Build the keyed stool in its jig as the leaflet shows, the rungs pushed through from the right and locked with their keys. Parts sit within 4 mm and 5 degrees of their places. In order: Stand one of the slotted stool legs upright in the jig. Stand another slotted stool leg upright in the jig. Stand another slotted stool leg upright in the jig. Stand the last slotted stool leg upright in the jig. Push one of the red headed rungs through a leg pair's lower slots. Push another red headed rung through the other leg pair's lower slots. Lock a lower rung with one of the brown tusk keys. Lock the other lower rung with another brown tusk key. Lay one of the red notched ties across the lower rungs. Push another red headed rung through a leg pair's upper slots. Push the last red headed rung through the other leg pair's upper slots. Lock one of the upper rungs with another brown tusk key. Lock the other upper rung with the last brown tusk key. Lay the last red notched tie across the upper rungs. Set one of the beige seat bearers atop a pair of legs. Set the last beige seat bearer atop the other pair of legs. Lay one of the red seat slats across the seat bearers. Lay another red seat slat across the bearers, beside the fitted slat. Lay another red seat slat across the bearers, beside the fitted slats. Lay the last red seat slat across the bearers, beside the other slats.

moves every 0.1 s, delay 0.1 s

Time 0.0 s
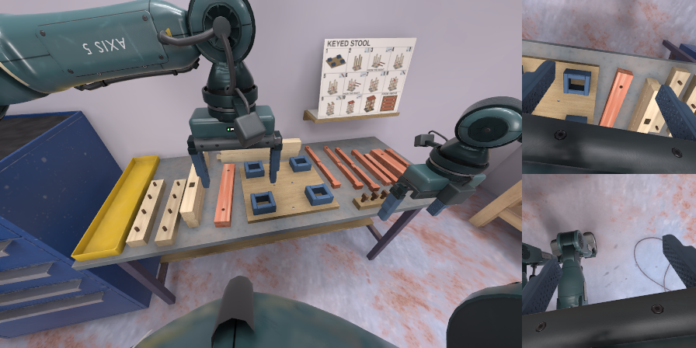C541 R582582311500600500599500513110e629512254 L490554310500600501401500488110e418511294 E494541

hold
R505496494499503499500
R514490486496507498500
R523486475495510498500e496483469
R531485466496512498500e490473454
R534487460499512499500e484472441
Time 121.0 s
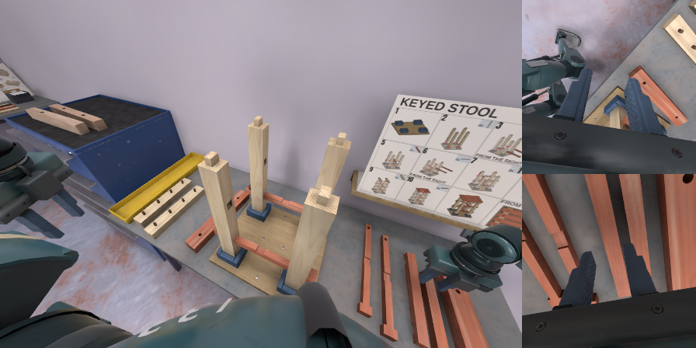C541 R617635294499600499590500456032e634556226 L408572297500600500500500600037e373526231 E515541

R501523500
R500531499499499500500
R500532499
R500532499
R501528500
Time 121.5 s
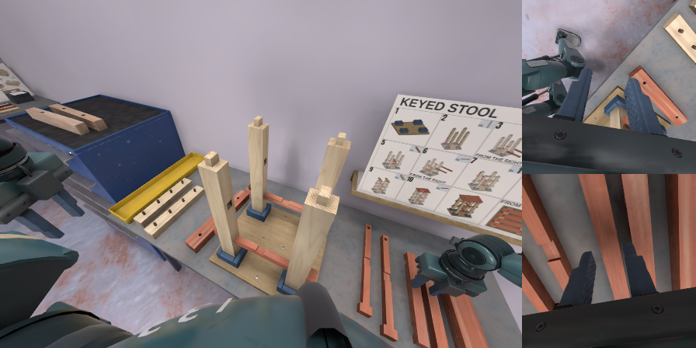C541 R617648294499600498590500457032e632562229 L408572297500600500500500600037e373526231 E515541

R500521501
R500514500
R500507500
R500503500
hold
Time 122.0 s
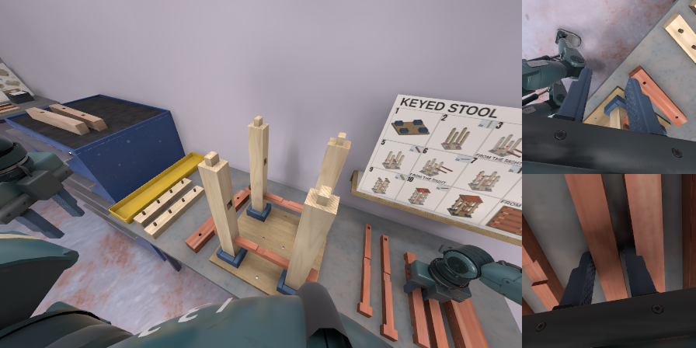C541 R617657294499600499590500457032e631565231 L408572297500600500500500600037e373526231 E515541

R500500500500500499468
hold
R500500500500500500500
R500500500
hold
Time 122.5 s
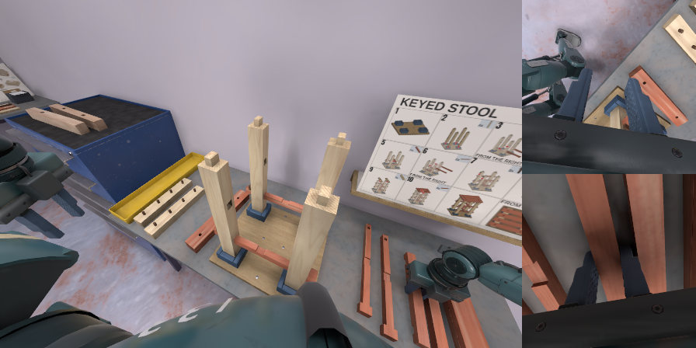C541 R617657294500600499590500457024e631565231 L408572297500600500500500600037e373526231 E515541

hold
R500488500
R499476500
R497465500
R492459500500500501500
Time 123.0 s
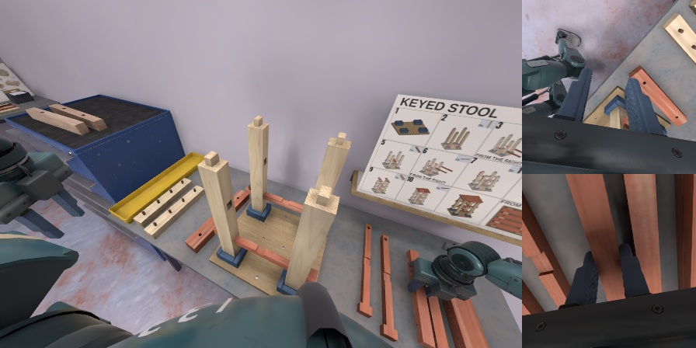C541 R616648294500600499590499457024e633562228 L408572297500600500500500600037e373526231 E515541

R485453500501500502500e506480492
R479451501501500502500e505481494
R475450500501500503500
R472450500501499504500
R471451501501499504500
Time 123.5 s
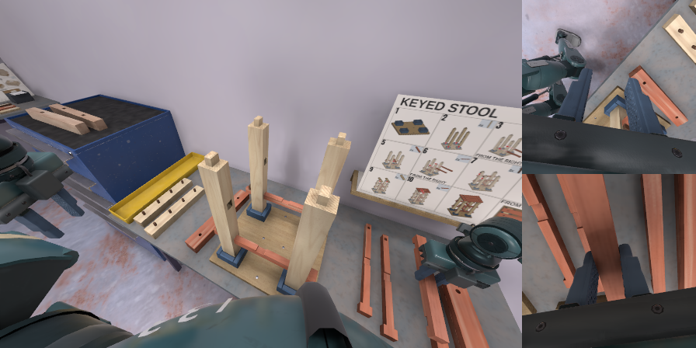C541 R606623294496600501590504457024e635553225 L408572297500600500500500600037e373526231 E515541

R469451502501499504500
R469452502501500504500
R468452502501500504500
R468454502501499504500
R467453503501499505500
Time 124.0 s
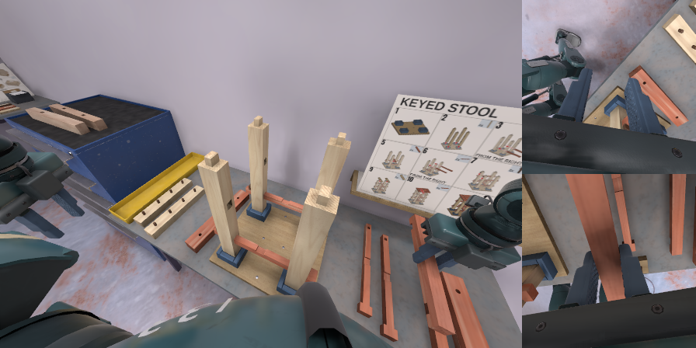C541 R590598295489599503590511458024e635550229 L408572297500600500500500600037e373526231 E515541

R466454503502499505500
R466454503502499505500e496491526
R465455503502499505500e496489527
R465455505502499505500
R465456505501499505500
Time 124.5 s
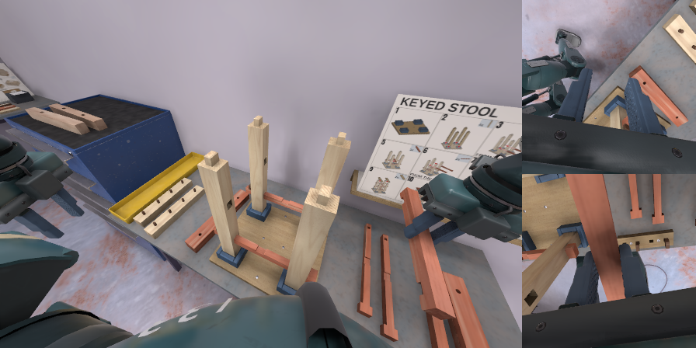C541 R572574296481598506590520460024e633545243 L408572297500600500500500600037e373526231 E515541

R464456506501499505500
R462457507502499505500
R462459508502499505500
R461459509502500505500
R459460510502500505500
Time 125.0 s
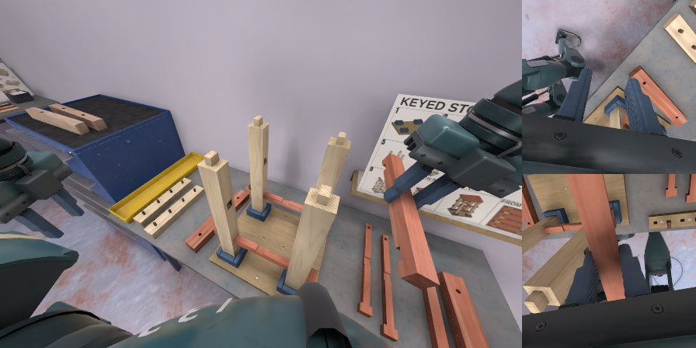C541 R553552299473596508588528462024e624537262 L408572297500600500500500600037e373526231 E515541

R457464513502499504500
R456468515501499503500
R455476520
R455487524
R458505528500501497500
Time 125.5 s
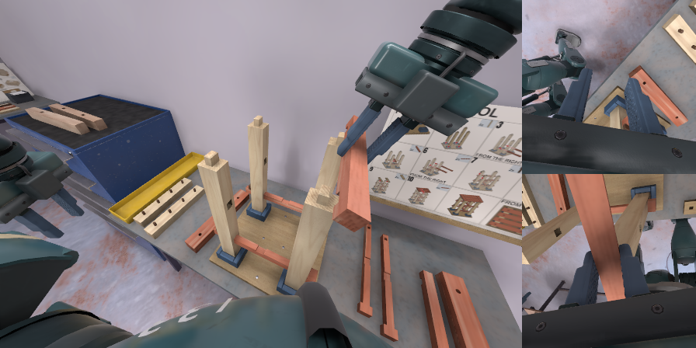C541 R529538308469595509587532463024e606526281 L408572297500600500500500600037e373526231 E515541

R465521529499501494500
R473536528497501492500
R481545525497501492500e475509516
R487550522497501492500e481512512
R491553520498501492500
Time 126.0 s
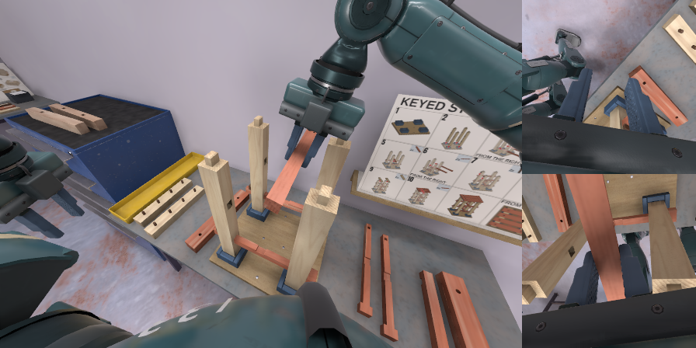C541 R516556321482598505590518460024e590528290 L408572297500600500500500600037e373526231 E515541

R493553517498501493500
R494554515497501493500
R496555513497501493500
R497555512498501494500
R497555510499501496500
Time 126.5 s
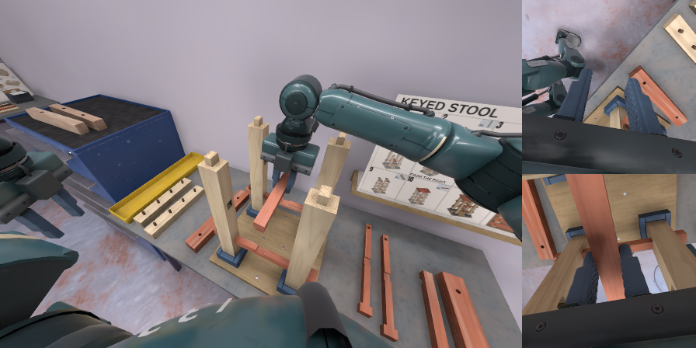C541 R512584329495600500591505458024e582540295 L408572297500600500500500600037e373526231 E515541

R497555508499501497500
R498556506499501497500e491522501
R498554505
R499545503500500499500
R500533501
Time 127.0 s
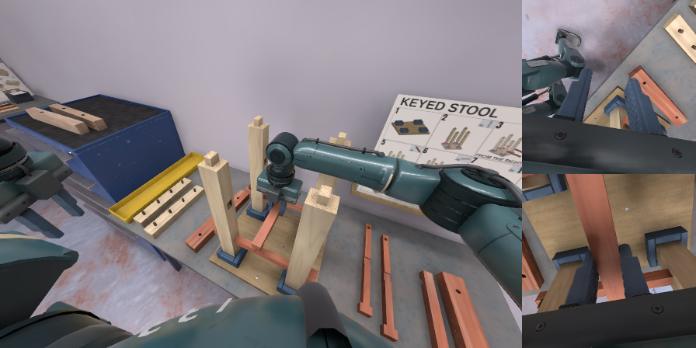C541 R511611332499600499590500457024e577552295 L408572297500600500500500600037e373526231 E515541

R500518500
hold
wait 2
R500500500
hold
R500503499500499499500
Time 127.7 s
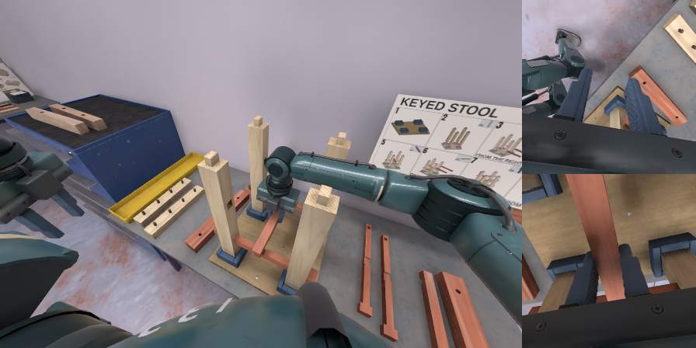C541 R511616332499600499590500457024e576555295 L408572297500600500500500600037e373526231 E515541

R500506498
R500509499
R500510500
R500509500
R500510500
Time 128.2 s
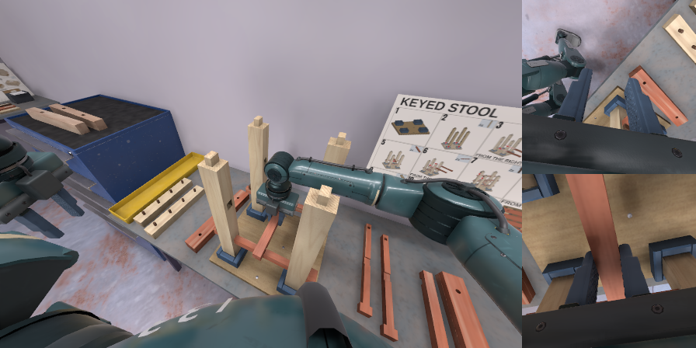C541 R511620331500600499591499458024e576557294 L408572297500600500500500600037e373526231 E515541

R500510500
R500510500
R500506500
hold
hold
R500503500
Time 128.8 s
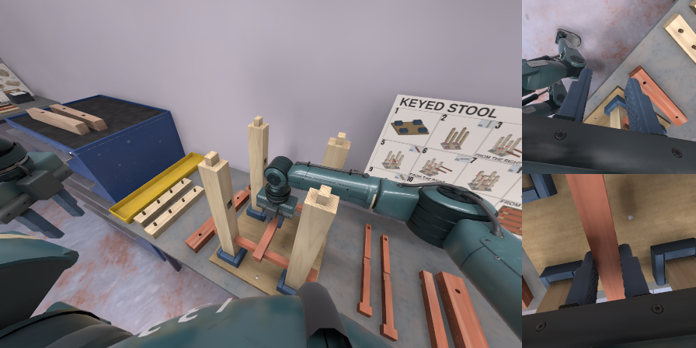C541 R511623332500600499591499458024e575558294 L408572297500600500501500600037e373526231 E515541

R500501500500500500522
hold
hold
hold
hold
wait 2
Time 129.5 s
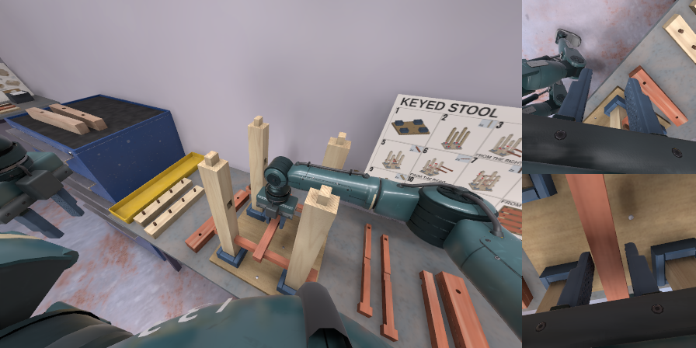C541 R511623331500600499591499458044e575558294 L408572297500600500500500600037e373526231 E515541

hold
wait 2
R500485500
R500469500
R500455500e506474503
R501451497499499501494
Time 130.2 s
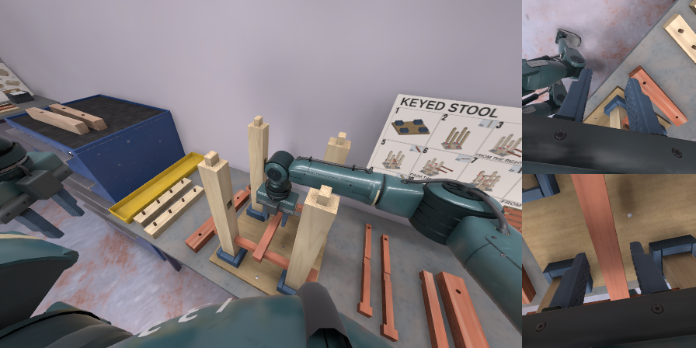C541 R511615331500600499591500458046e577553295 L408572297500600500500500600037e373526231 E515541

R502446494499499502500
R504446490498498503500
R508446486498497504500
R512448482497496505500
R518453479497495507500e528482489
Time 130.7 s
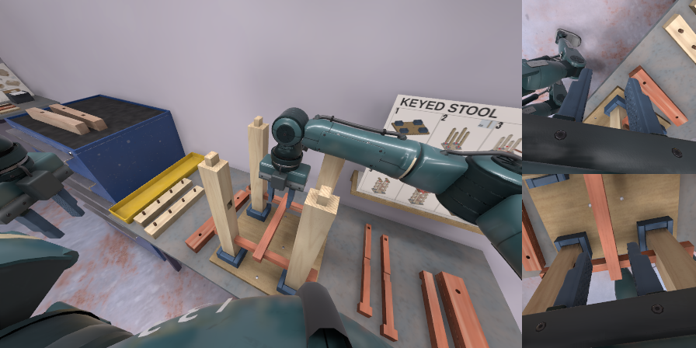C541 R514587327495600497592503461040e584541294 L408572297500600500501500600037e373526231 E515541

R526458477497494508500
R536470476496494509500
R544483476496495508500
R548500480497496506500
R550512483497497505500
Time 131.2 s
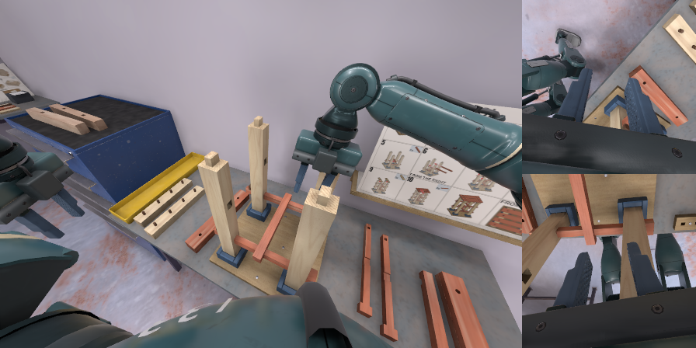C541 R531571315482598491594515469040e605540282 L408572297500600500500500600037e373526231 E515541

R548524486
R547530489
R544535492500500498500
R543539494501502497500
R540541495502503496500
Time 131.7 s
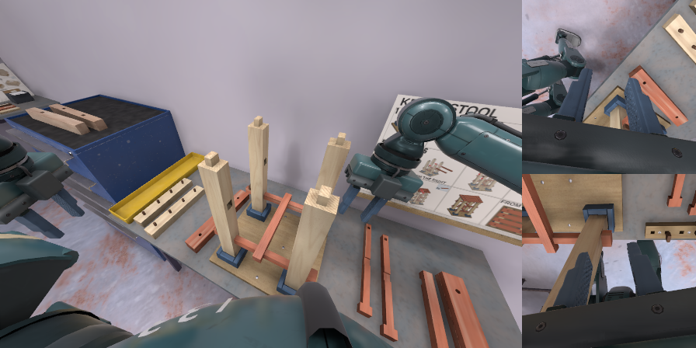C541 R555585310480597489594516471040e622549265 L408572297500600500500500600037e373526231 E515541

R538543496502503495500
R537545497502504494500e512509475
R535546497502505493500e510508477
R532547497503505493500e507510480
R529550497503505493500e504512484
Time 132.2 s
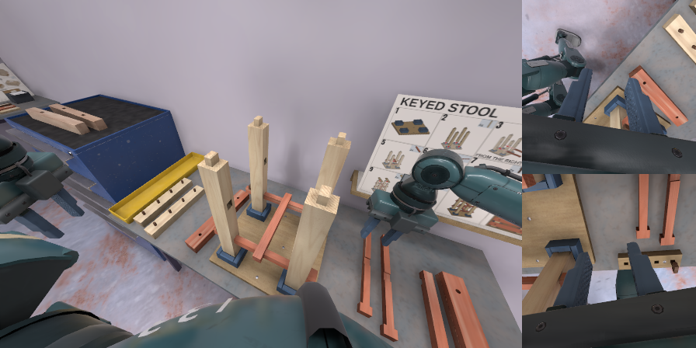C541 R574608308488599494593509464040e628555252 L408572297500600500500500600037e373526231 E515541

R526552498503505493500
R522550498503504493500
R515543498502503495500
R508534499501502497500
R503519500501501498500
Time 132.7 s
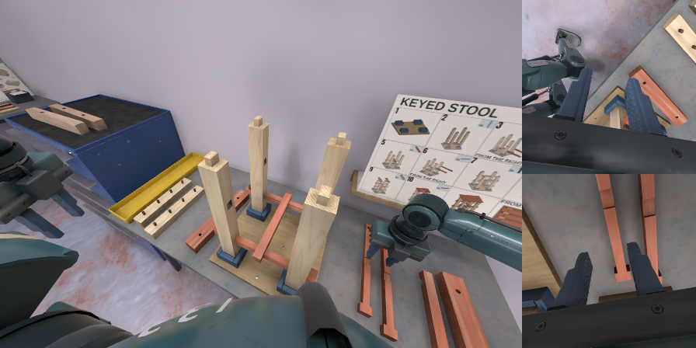C541 R585632307498600498591501458040e628562248 L408572297500600500500500600037e373526231 E515541

hold
hold
hold
R501511499
R501523499500501500500
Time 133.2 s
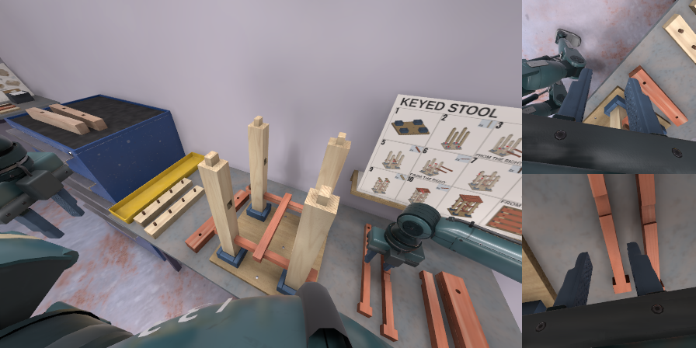C541 R586636307500600499591500458040e628563247 L408572297500600500500500600037e373526231 E515541

R500531498499501500500
R499532499
R499531499e494510505
R500528500
R500521501
